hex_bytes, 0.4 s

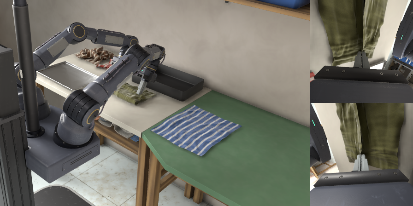R -19 884 1691, -33 85 -41, 55 53 65, 2. L -159 883 1809, -34 85 -40, -54 -53 -66, 2. Base. Camera 919, 3 49 87, 100 -7 0

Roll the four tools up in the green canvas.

80982B86B80B8097DAFFF8017D98627E18167EDFFF800800800
